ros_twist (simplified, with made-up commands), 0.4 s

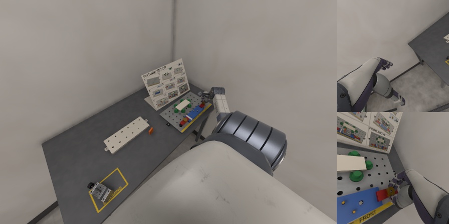R 361 -724 63, 1 -1 -100, 71 -70 1, 15, tips 5 30 122, 24 61 125, 5 60 124, -10 42 56, -22 42 51. L 331 510 485, 0 0 -100, -100 0 0, 96, tips 15 12 123, 21 -106 124, 4 -106 125, -13 -107 122, -28 -104 102. Base. Head -45 50. Camera 104 -55 721, 45 -45 -77, -71 -71 0

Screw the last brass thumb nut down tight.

right_twist: {linear: {x: 0.002, y: 0.002, z: -0.001}, angular: {x: 0.01, y: -0.01, z: -0.64}}
right_gripper: {position: 0.000}
right_thumb: {thumb_x: 0.003, thumb_y: 0.002, thumb_z: 0.000}
right_index: {index_x: -0.001, index_y: -0.006, index_z: -0.004}
right_middle: {middle_x: 0.000, middle_y: 0.000, middle_z: 0.000}
right_ring: {ring_x: 0.000, ring_y: 0.000, ring_z: 0.000}
right_little: {little_x: 0.000, little_y: 0.000, little_z: 0.000}
left_twist: {linear: {x: 0.000, y: 0.000, z: 0.000}, angular: {x: 0.00, y: 0.00, z: 0.00}}
left_gripper: {position: 0.096}
left_thumb: {thumb_x: 0.000, thumb_y: 0.000, thumb_z: 0.000}
left_index: {index_x: 0.000, index_y: 0.000, index_z: 0.000}
left_middle: {middle_x: 0.000, middle_y: 0.000, middle_z: 0.000}
left_ring: {ring_x: 0.000, ring_y: 0.000, ring_z: 0.000}
left_little: {little_x: 0.000, little_y: 0.000, little_z: 0.000}
cmd_vel: {linear: {x: 0.000, y: 0.000}, angular: {z: 0.000}}
head: {pan: 0.00, tilt: 0.00}
